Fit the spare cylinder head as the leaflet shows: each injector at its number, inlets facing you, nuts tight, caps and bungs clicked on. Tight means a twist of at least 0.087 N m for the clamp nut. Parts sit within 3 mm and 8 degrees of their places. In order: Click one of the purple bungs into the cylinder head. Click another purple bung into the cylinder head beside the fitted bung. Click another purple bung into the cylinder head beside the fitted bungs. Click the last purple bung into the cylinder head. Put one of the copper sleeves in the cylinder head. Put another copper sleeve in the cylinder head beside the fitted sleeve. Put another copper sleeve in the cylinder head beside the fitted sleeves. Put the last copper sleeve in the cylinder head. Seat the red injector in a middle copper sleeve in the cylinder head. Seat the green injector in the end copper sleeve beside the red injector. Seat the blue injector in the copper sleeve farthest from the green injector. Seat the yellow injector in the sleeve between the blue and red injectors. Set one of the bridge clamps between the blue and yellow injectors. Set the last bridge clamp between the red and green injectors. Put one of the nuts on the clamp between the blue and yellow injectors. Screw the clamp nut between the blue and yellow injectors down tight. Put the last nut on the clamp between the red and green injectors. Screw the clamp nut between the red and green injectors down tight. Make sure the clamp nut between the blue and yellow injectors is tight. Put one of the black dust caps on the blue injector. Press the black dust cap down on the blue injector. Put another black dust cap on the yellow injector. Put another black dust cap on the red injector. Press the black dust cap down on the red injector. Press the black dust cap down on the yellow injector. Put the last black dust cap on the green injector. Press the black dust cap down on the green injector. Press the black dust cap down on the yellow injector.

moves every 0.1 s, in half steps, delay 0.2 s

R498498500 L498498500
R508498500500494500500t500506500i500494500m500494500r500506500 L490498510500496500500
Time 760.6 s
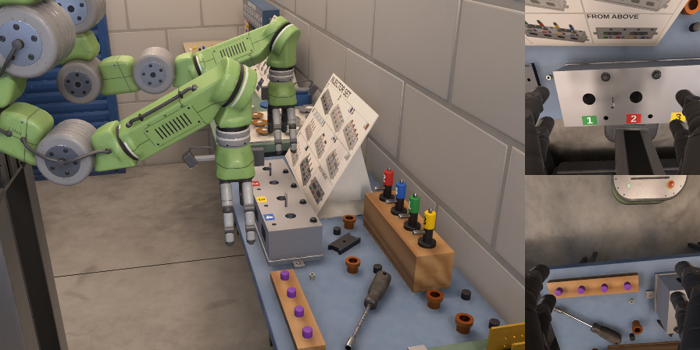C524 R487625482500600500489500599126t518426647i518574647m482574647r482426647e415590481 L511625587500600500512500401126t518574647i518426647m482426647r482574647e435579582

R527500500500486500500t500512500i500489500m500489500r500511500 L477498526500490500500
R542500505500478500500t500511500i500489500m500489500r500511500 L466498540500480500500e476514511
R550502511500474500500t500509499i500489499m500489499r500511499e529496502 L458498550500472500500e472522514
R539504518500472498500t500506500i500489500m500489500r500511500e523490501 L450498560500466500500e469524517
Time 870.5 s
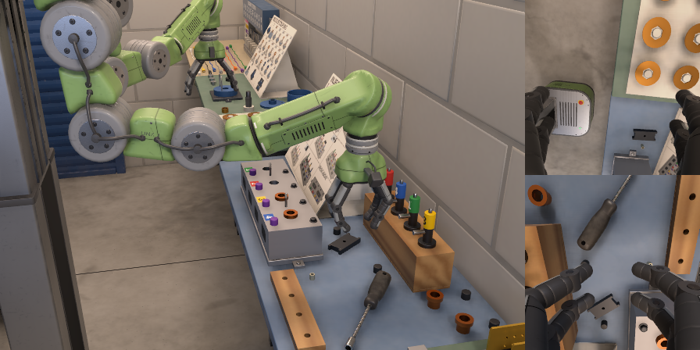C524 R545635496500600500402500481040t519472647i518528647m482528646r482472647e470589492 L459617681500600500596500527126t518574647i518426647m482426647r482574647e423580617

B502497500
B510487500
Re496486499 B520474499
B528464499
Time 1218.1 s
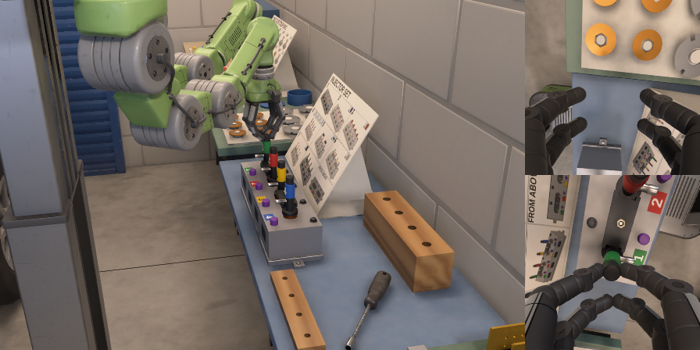C524 R500627601500600500410500457012t519486646i518514646m482507644r482493644e472585532 L488622671500600500596500527056t518536647i518464646m482464647r482537646e453587608

Rt500505498i500493498m500498499r500502499
Rt500502500i500498500m500499500r500501500
Rt500499500i500501500m500501500r500499500
Rt500498500i500501500m500502500r500499500
Rt500498500i500501500m500502500r500498500
Rt500497500i500502500m500503500r500497500
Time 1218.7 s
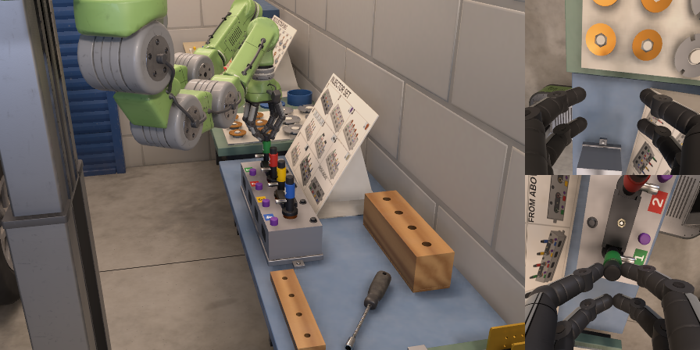C524 R500627601500600500410500457015t519485647i518516647m482507644r482492644e472585532 L489622671500600500596500527056t518536647i518464646m482464647r482537646e453587608

Rt500494500i500506500m500508501r500492501
Rt500489500i500511500m500516502r500485502
R497498497t500490500i500511500m500517502r500483502
Rt500493500m500513501r500487501
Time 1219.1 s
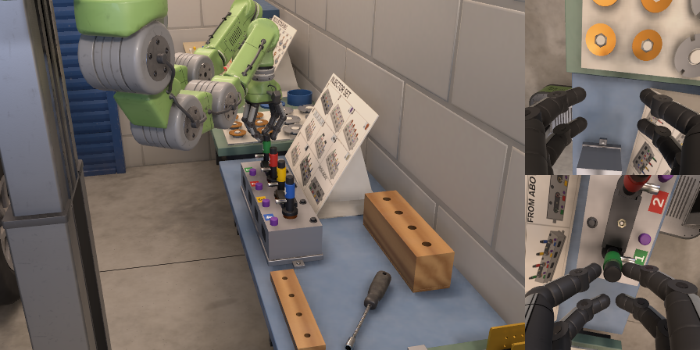C524 R500627601500600500410500457023t519480646i518519647m482512645r482488645e472585532 L489622671500600500596500527056t518536647i518464646m482464647r482537646e453587608

Rr500492501
Rm500504500
hold
Rr500499500
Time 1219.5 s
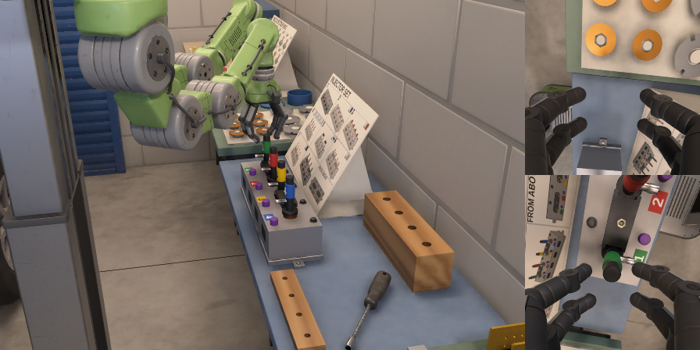C524 R500627601500600500410500457041t519471647i518529647m482528646r482472647e472585532 L489622671500600500596500527056t518536647i518464646m482464647r482537646e453587608

hold
R499496496
hold
R497494497
R497490497
R497482497
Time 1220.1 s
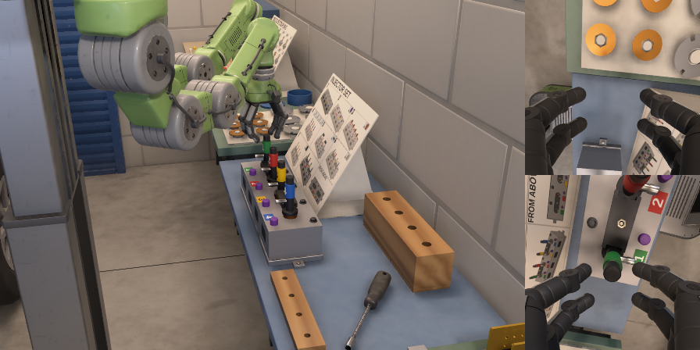C524 R500627601500600500410500457041t519471647i518529647m482529646r482471647e472585532 L489622671500600500596500527056t518536647i518464646m482464647r482537646e453587608

R500478498
R500478498
R504482499
R502488500
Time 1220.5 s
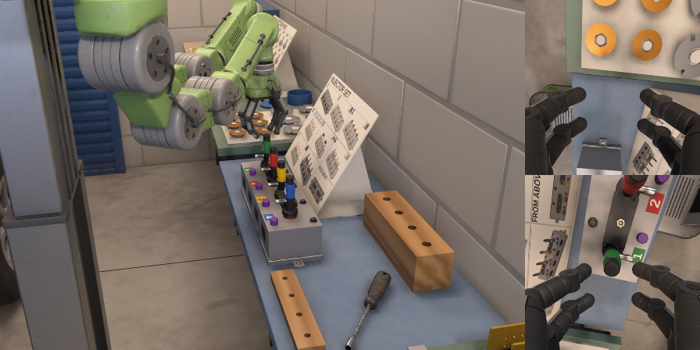C524 R500624601500600500410500457041t519471647i518529647m482529646r482471647e472583532 L489622671500600500596500527056t518536647i518464646m482464647r482537646e453587608

hold
R497498497
hold
R500498498
R509496502
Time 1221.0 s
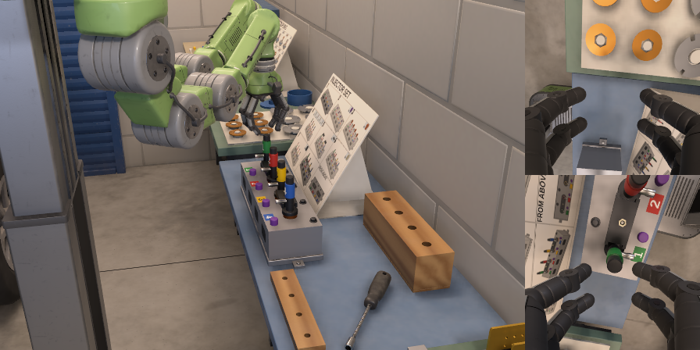C524 R500622602500600500410500457041t519471647i518529647m482529646r482471647e473582533 L489622671500600500596500527056t518536647i518464646m482464647r482537646e453587608

R518496506
R523498509
R521500510
R515502505
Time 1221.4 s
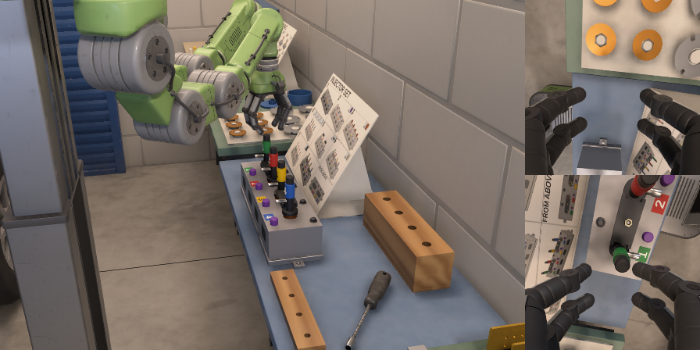C524 R503622603500600500410500457041t519471647i518529647m482529646r482471647e474580534 L488622671500600500596500527056t518536647i518464646m482464647r482537646e453587608

R506504501
R502506498
R499510496
R499516494
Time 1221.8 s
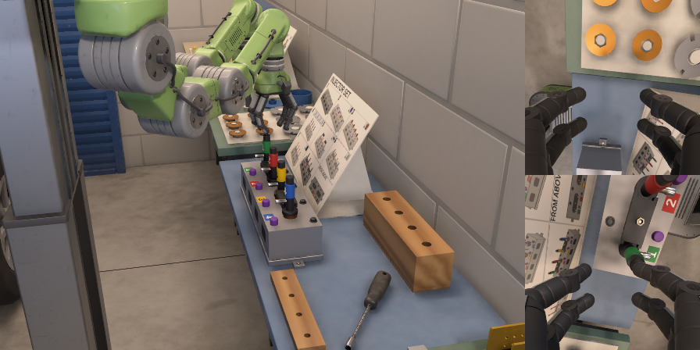C524 R506622605500600500410500457042t519471647i518529647m482529646r482471647e476579536 L489622671500600500596500527056t518536647i518464646m482464647r482537646e453587608

R499520494
R499524494
R499526496i500501502
R501526496
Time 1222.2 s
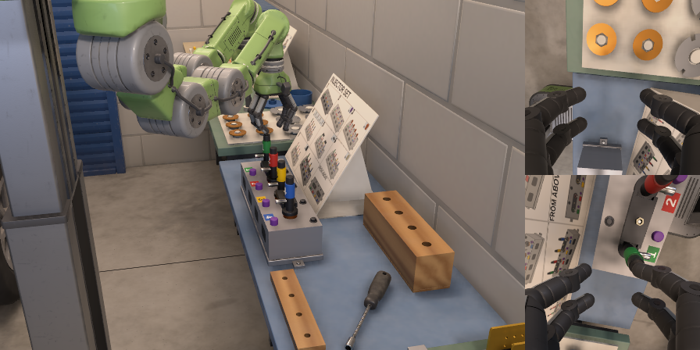C524 R506623605500600500410500457041t519471647i518528645m482529646r482471647e476579536 L488622671501600500596500527056t518536647i518464646m482464647r482537646e453587608

hold
Ri500502504
hold
Rt500503500m500498500r500503500
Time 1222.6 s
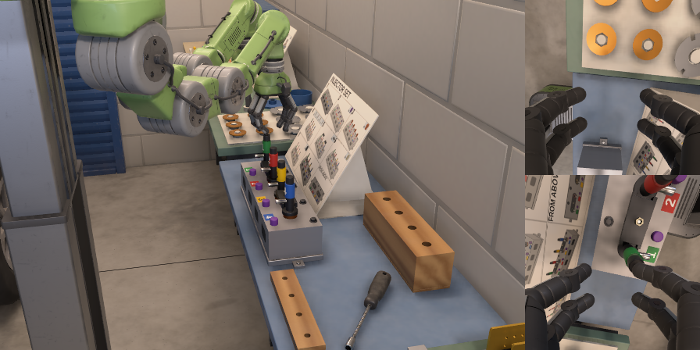C524 R506623605499600499410499457041t519471647i518528644m482529646r482471647e476579536 L488622671501600500596499527056t518536647i518464646m482464647r482537646e453587609

R499514496t500505500i500495503m500496500r500505500
R499504496i500492502
R499496496t500505500i500492502m500496500r500505500
R497490495t500505500i500496501m500496500r500505500
R483488489i500495500m500496500
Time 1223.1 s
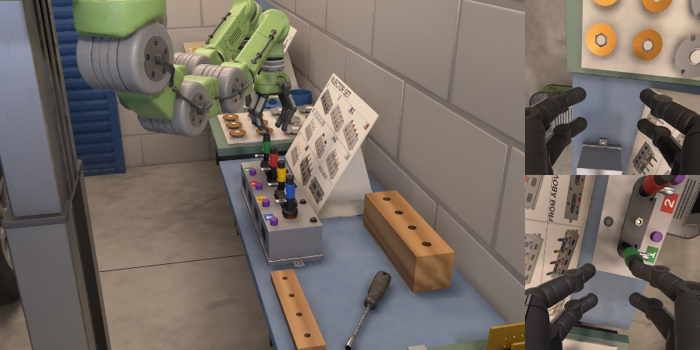C524 R506623605499600499410499457035t519476646i518527646m482526646r482476647e476578536 L488622671500600500596500527056t518536647i518464646m482464647r482537646e453587609

R469492482t500501500m500499500r500501500
R467500481t500503499i500493498m500495499r500505498
R472506484t499500500i500498500m500499500r500501500
R484512491t500502499i500497499m500497499r500504499
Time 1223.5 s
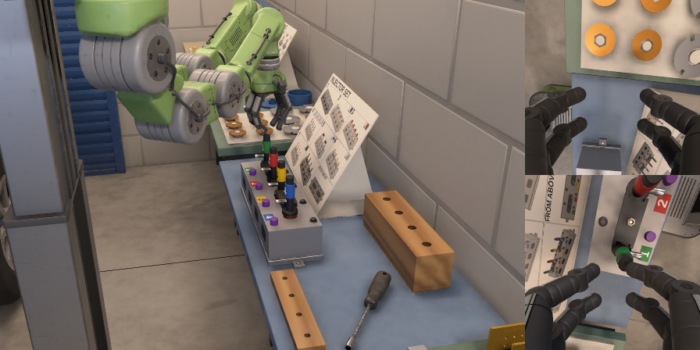C524 R501622602500600500410500457024t519480646i518521646m482522646r482480646e473581533 L489622671500600500596500527056t518536647i518464646m482464647r482537646e453587608

R493518495t500499501i500502501m500500501r500498501
R500518498
R500516498
R497512497
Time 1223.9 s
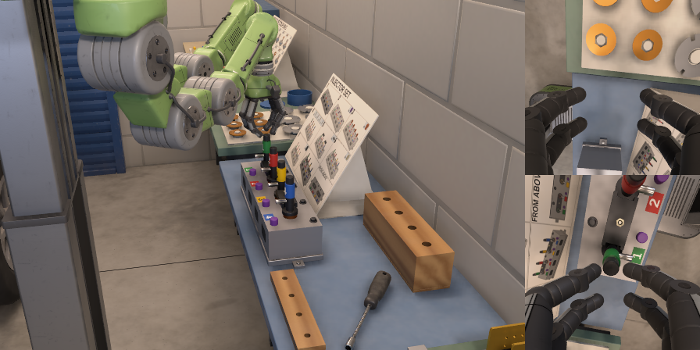C524 R499625602500600500410500457023t518480647i518520646m482520646r482481646e472584532 L489622671500600500596500527056t518536647i518464646m482464647r482537646e453587608

R497506495
R497502497
hold
R500500498
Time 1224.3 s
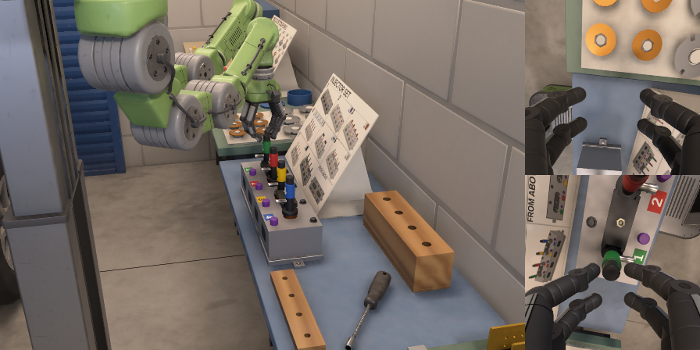C524 R499627602500600500410500457024t518480647i518520647m482520647r482480647e472585532 L488622671500600500596500527056t518536647i518464646m482464647r482537646e453587608

hold
Rt500502500i500499500
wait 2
Rt500502500i500499500
Ri500499500
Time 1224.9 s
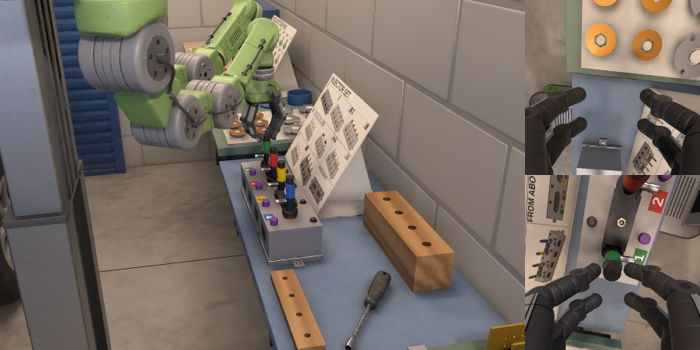C524 R500627602500600500410500457022t518482647i518520647m482520647r482480647e472585532 L489622671500600500596500527056t518536647i518464646m482464647r482537646e453587608

hold
Rt500502500i500499500
Ri500499500
hold
Rt500502500i500499500
R497498497i500499500
Rt500502500
Ri500499500
Ri500499500
Rt500502500
Ri500499500
R497498497i500499500
R497496497
R497494497i500499500
Rt501502500
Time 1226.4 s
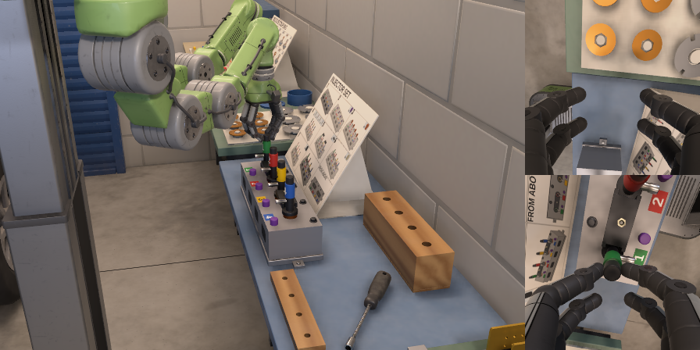C524 R500627602500600500410500457015t518485648i518516647m482520647r482480647e472585532 L489622671500600500596500527056t518536647i518464646m482464647r482537646e453587608

R497494497i500499500
Rt501503500
Rt500504499
R499496496t499505498
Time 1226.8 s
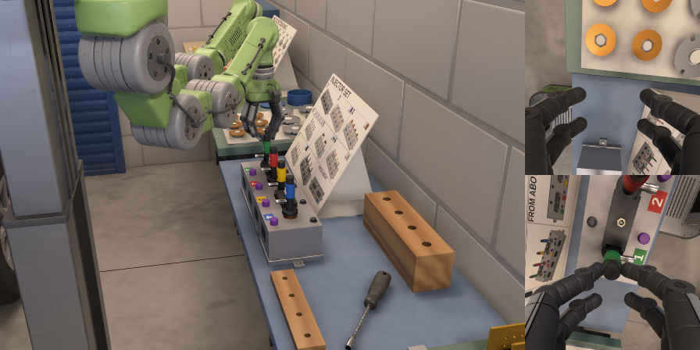C524 R499626602500600500410500457015t519485649i518516647m482520647r482480647e472585532 L489622671500600500596500527056t518536647i518464646m482464647r482537646e453587608

hold
R497496497t499505498i500499500
Rt499504499
Rt500501500i500499500
R497498497t501499500i500501500m500501500
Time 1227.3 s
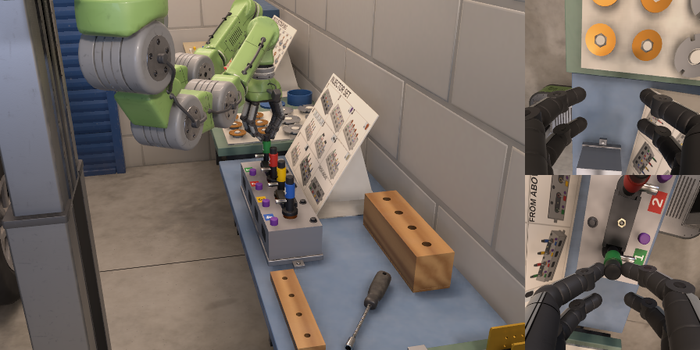C524 R500626602500600500410500457015t518485649i518516647m482520647r482480647e472585532 L489622671500600500596500527056t518536647i518464646m482464647r482537646e453587608

Rt501499500m500502500r500498500
R497496497t500498500i500503500m500503500r500497500
R497490497t500498500i500503500m500503500r500496500
R497486497t500493499i500506500m500506500r500494500
R499480496t500488498i500510499m500510500r500489500
R499478496t500485498i500514499m500514500r500485500
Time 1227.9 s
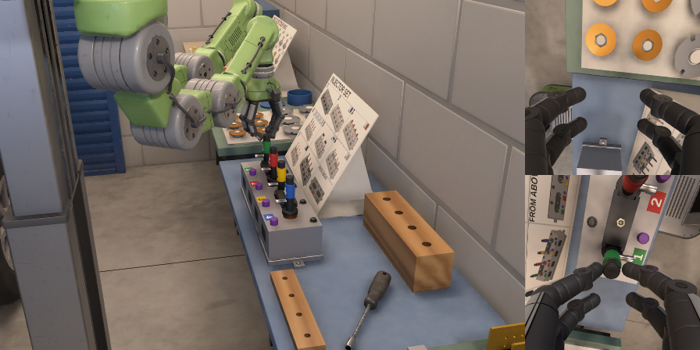C524 R499625601500600500410500457019t519483649i518519647m482523647r482478647e472585532 L488622671500600500596500527056t518536647i518464646m482464647r482537646e453587608

R500480498t500484499i500517500m500517500r500483500
R500482498t500484500i500518500m500518500r500482500
R508478492t500483500i500519500m500519500r500481500
R522472489t500484500i500516500m500517500r500483500
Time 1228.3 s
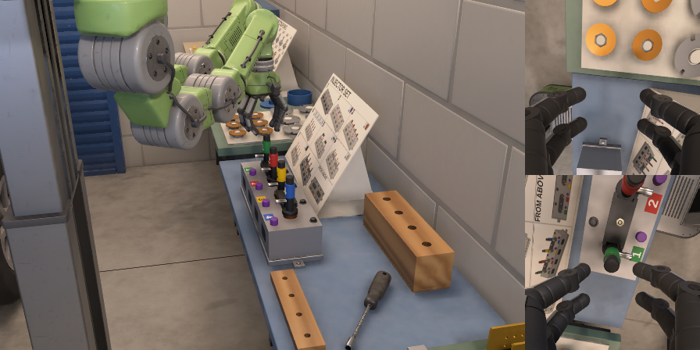C524 R499621602500600500410500457053t519465647i518534647m482539647r482461647e472581533 L489622671500600500596500527056t518536647i518464646m482464647r482537646e453587608

R535462484m500509500r500490500
R547452479m500503499r500497499
R556442475m500498499r500502499
R560438474m500497500r500504500
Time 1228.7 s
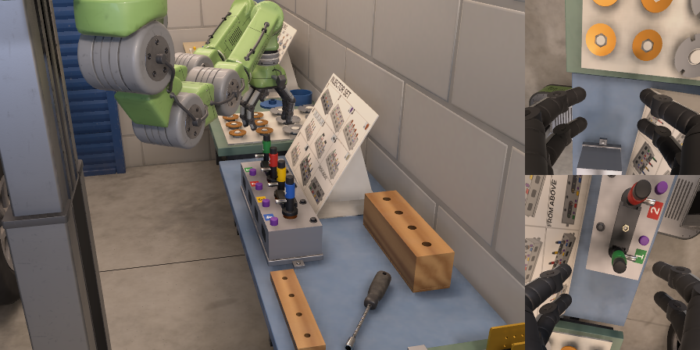C524 R505615599500600500410500457088t519447647i518552647m482556647r482443647e476575532 L489622671500600500596500527056t518536647i518464646m482464647r482537646e453587608

R556442477m500498500r500503500
R551448479
R539460481
R526472486
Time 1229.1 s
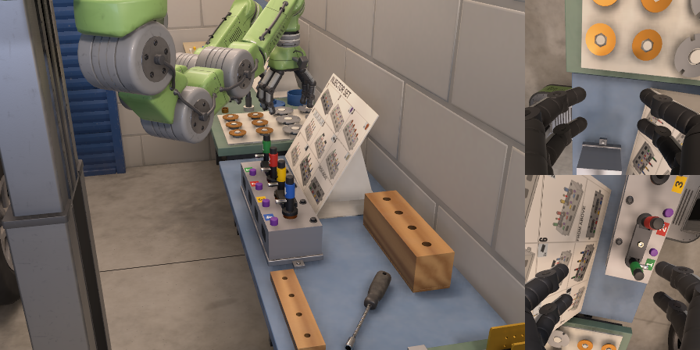C524 R518603595500600500410500457090t519447647i518553647m482554647r482446647e483565531 L489622671500600500596500527056t518536647i518464646m482464647r482537646e453587608

R512484491
hold
hold
hold
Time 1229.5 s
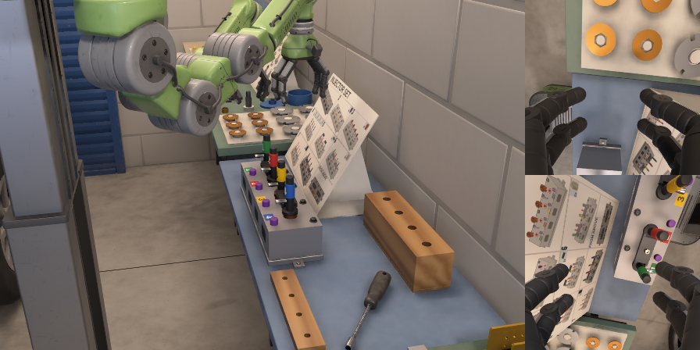C524 R523598593500600500410500457090t519447647i518553647m482554647r482447646e485561531 L489622671500600500596500527056t518536647i518464646m482464647r482537646e453587608

R488512490t500505500i500495500m500495500r500506500
R475524481t500510500i500490500m500489500r500512500
R468534474t500511500i500489500m500488500r500512500
R465536473t500508500i500489500m500488500r500512500
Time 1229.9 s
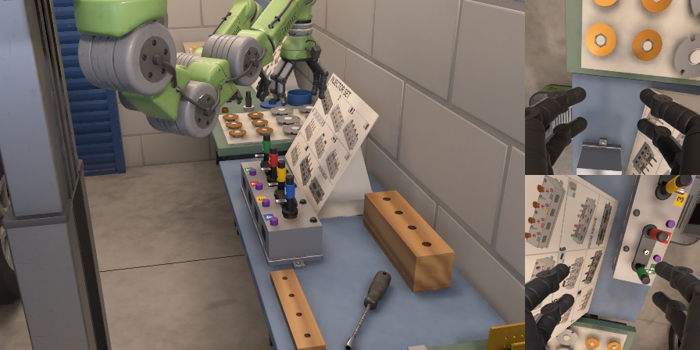C524 R521600592500600500410500457082t519451647i518549647m482549647r482452646e483564529 L489622672500600500596500527056t518536647i518464646m482464647r482537646e453587608

R463540473t500505500i500488500m500488500r500512500
R465540473t500504500i500488500m500488500r500512500
R465540473t500505500i500488500m500488500r500512500
R465540473t500510500i500489500m500489500r500510500
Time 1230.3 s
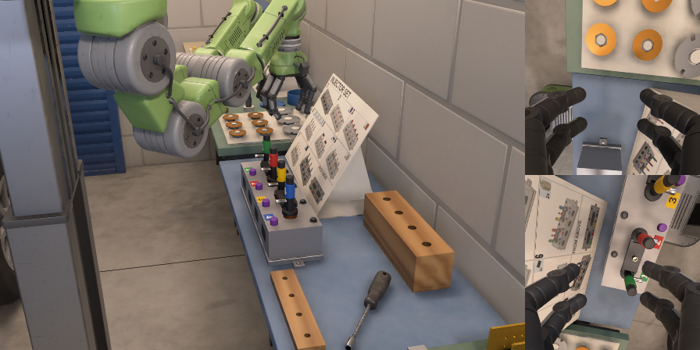C524 R515608587500600501410501457062t519459647i518537647m482537647r482464647e479571524 L488622671500600500596500527056t518536647i518464646m482464647r482537646e453587608

R465542473t500512500i500494500m500495500r500505500
R465540473t500512500i500495500m500496500r500503500
R470534476t500508498i500487497m500487497r500513497
R475528479t500502500i500498500m500498500r500501500
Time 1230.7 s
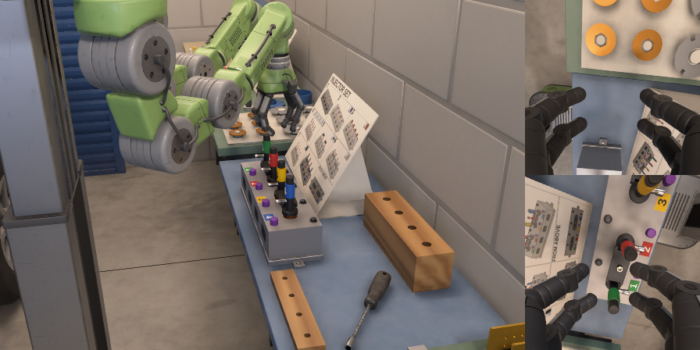C524 R508617582501600501410501457039t519470647i518526647m482526647r482475647e474580518 L489622671500600500596500527056t518536647i518464646m482464647r482537646e453587609

R485516487t500501500i500501500
hold
hold
R498508498t500503500i500497500m500497500r500502500
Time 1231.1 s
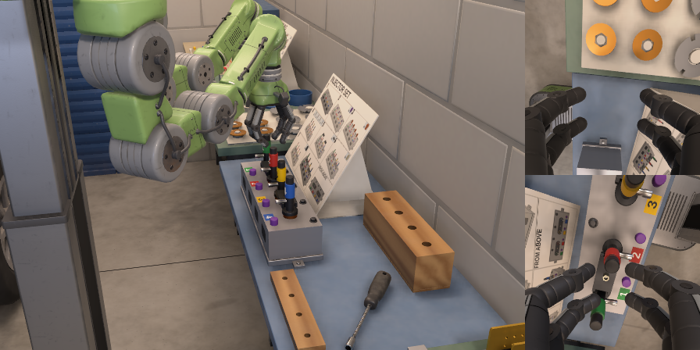C524 R504622579500600500410501457031t519475647i518522646m482522647r482477646e470586514 L488622671500600500596500527056t518536647i518464646m482464647r482537646e453587609

R496516499t500502499i500497499m500497499
R495518497t500504499i500494499m500494499r500505499
R497516497t500503500i500498500m500498500r500503500e500506500
R499514496t500503499i500496499m500496499r500504499e500502500
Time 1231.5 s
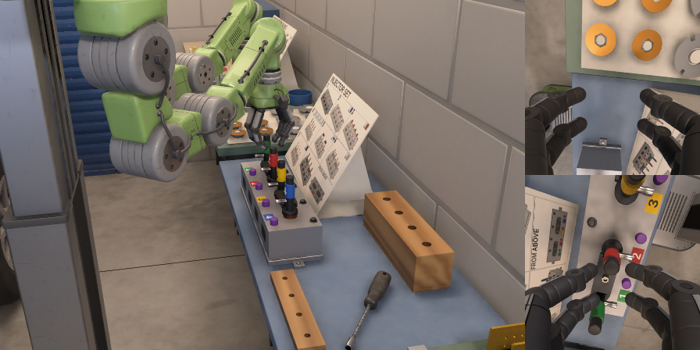C524 R503624579500600500410500457027t519478646i518521646m482521646r482478646e470587514 L489622671500600500596500527056t518536647i518464646m482464647r482537646e453587609

R500510498t500500501i500501501m500501501r500500501
Rt500501500i500498500m500497500r500502500
Rt500502500i500496499m500496499r500503499
Rt500501500i500501500m500501500r500499500
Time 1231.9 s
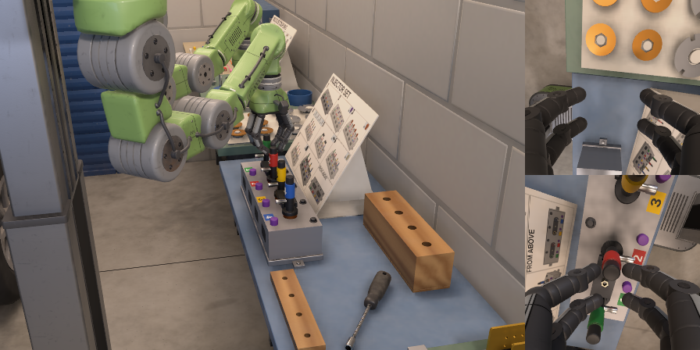C524 R503627579500600500410500457022t519480646i518518646m482518646r482481646e470589513 L489622671500600500596500527056t518536647i518464646m482464647r482537646e453587608

R497500497r500499501
Rt500499501i500503501r500498501
Rt500501501i500499501
R500498498i500499500
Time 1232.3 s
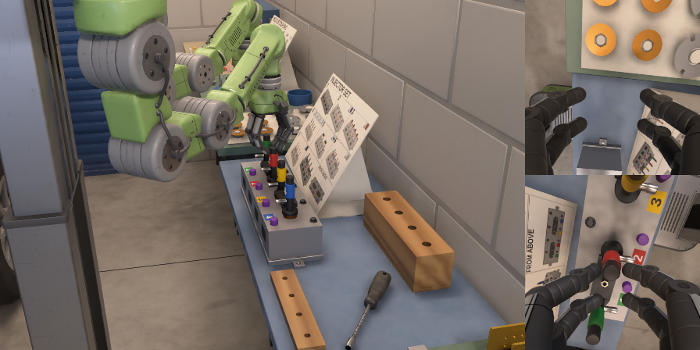C524 R503627579500600500410500457022t519481647i518519646m482519646r482481647e470589513 L489622671500600500596500527056t518536647i518464646m482464647r482537646e453587608

Ri500499500
Rt500502500i500499500
Ri500499500
hold
Rt500502500i500499500
Ri500499500
Rt499502500
Rt499502500i500499500
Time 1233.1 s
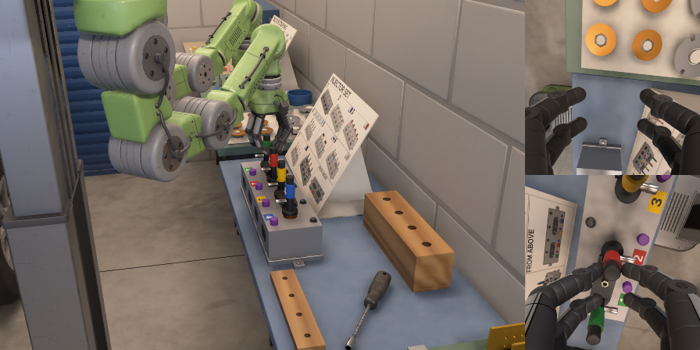C524 R503627579500600500410500457016t518484648i518517647m482519646r482481647e470589513 L489622671500600500596500527056t518536647i518464646m482464647r482537646e453587608

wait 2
Rt500502500
Rt501502500
R497498497
R497496497
R497494497t501503500
Ri500499500e502480500
R498494498t500504499
Rt499505498
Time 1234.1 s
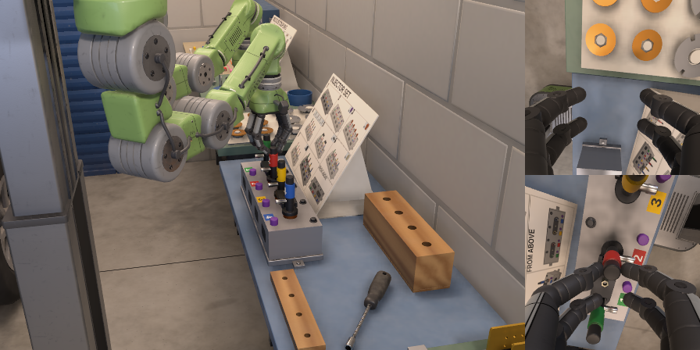C524 R503627579500600500410500457016t519484649i518516647m482519646r482481647e470588513 L489622671500600500596500527056t518536647i518464646m482464647r482537646e453587608

R497496497
Rt499505498i500499500e502484500
R497496497t499505498
hold
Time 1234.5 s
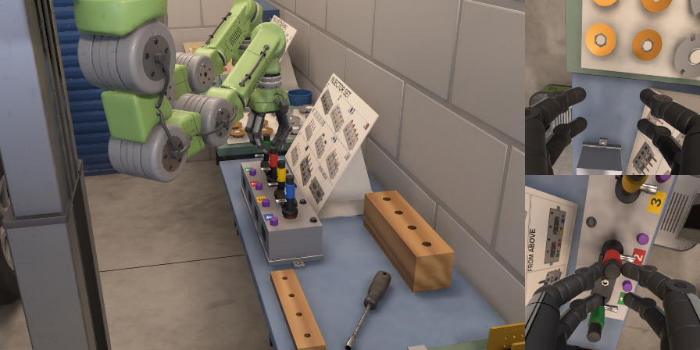C524 R503626579500600500410500457015t519485649i518517647m482519646r482481647e470588513 L489622671500600500596500527056t518536647i518464646m482464647r482537646e453587608

Rt500504499i500499500
Rt500501500
R497498497t500499500i500501500
Rt500499500i500502500m500502500r500498500
R498498498t500498499i500503500m500503500r500497500
R498492498t500498499i500503500m500504500r500496500
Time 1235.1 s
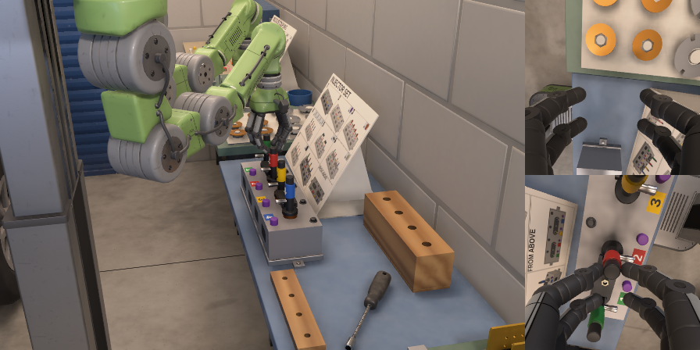C524 R503626579500600500410500457018t518483649i518517647m482520646r482481647e470587513 L488622671500600500596500527056t518536647i518464646m482464647r482537646e453587608

R500484498t500494499i500506500m500506500r500494500
R499478496t500488499i500510499m500511500r500490500
R499476496i500509499m500510500r500490500
R500478492500496500500m500506500r500494500
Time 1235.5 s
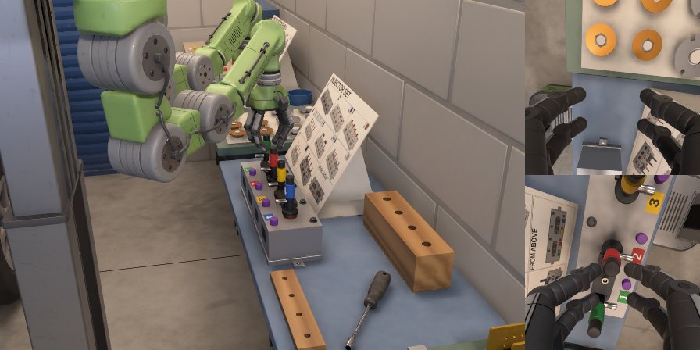C524 R503624579500600500410500457026t518479648i518521647m482524646r482476647e470586513 L488622671500600500596500527056t518536647i518464646m482464647r482537646e453587608

R502482483500488500500m500501500r500499500
R509490465500476500500m500498500r500502500
R515494449500466500500t500500499m500497500
R519498438500462500500r500502500
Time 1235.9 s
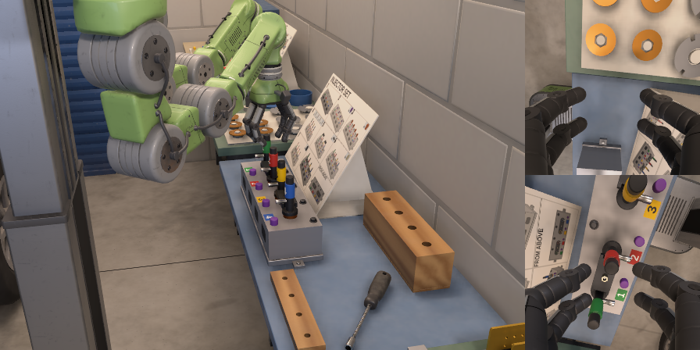C524 R504620576500600500414500449042t518470647i518529646m482531646r482469647e469582511 L488622672500600500596500527056t518536647i518464646m482464647r482537646e453587608

R520500434500462500500
R516504445498464500500
R510508463498466500500e500504480
R506510480498474500500e500510492
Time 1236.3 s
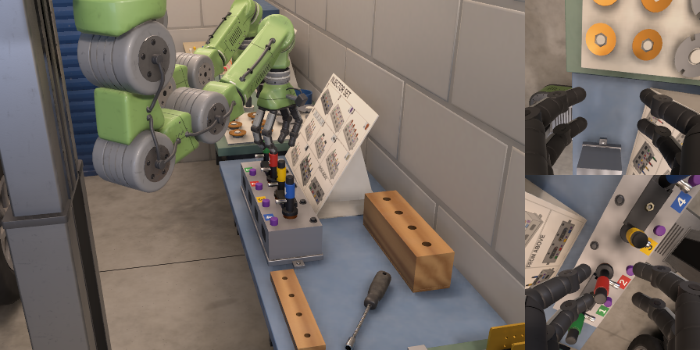C524 R508620564500600501429501429042t518471646i518529646m482529646r482471647e469582503 L489622671500600500596500527056t518536647i518464646m482464647r482537646e453587609

R502512489500482500500e502512498
R499512494e500512500 Le500498502
R497512495e500512500 Le500496500
R497514495i500500501
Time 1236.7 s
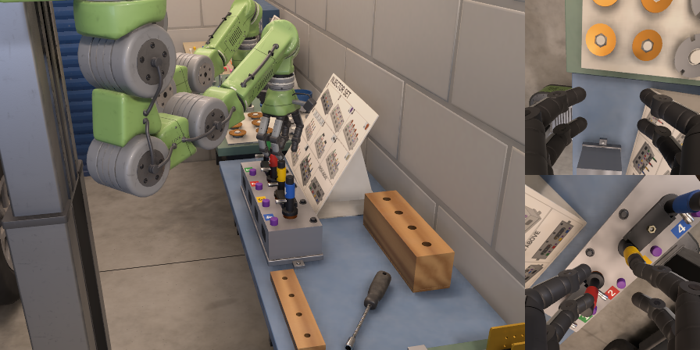C524 R510622561500600501443500418042t518470646i518529646m482529646r482471647e468584499 L489622672500600500596500527056t518536647i518464646m482464647r482537646e453587609

R496520493
R497524495500500500500
R497528495i500503503
R499530494i500504504
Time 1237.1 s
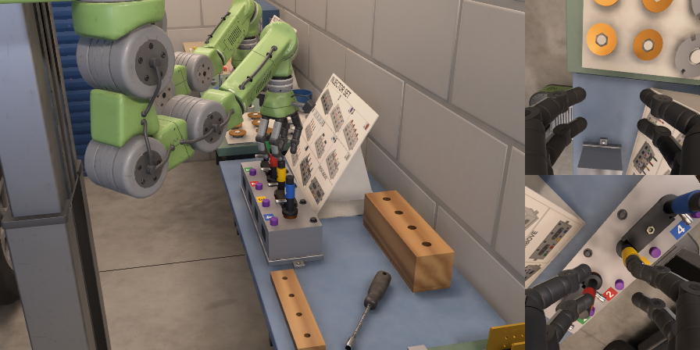C524 R509623560500600500443500418040t518470646i518526644m482529646r482471647e468585499 L488622671501600500596500527056t518536647i518464646m482464647r482537646e453586608

R499532494i500505506
R499532494i500507507
Ri500508507
Ri500510508
